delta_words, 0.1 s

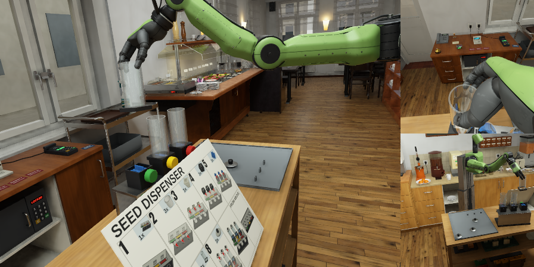R -197 46 805, -32 83 -47, -73 10 68, 51, tips 16 11 125, 24 77 125, 7 78 125, -10 42 56. Base. Camera 519, -2 30 95, 100 8 0

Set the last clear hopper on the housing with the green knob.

R left 8 down 28 near 18 tipaway 1 ccw 2 tipleft 1 close 15t502531494i498485497m500484496r500500501 B500500500
